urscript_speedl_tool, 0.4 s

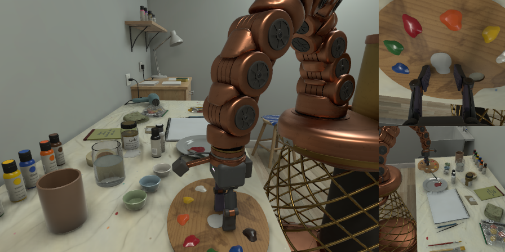R 72 325 386, 0 100 0, -18 0 98, 47. Camera 345, 0 32 95, 100 1 0

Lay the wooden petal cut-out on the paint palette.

speedl(in_tool([0.010, 0.037, -0.139, 0.00, 0.00, 0.00]), a=5)
rq_move(131)
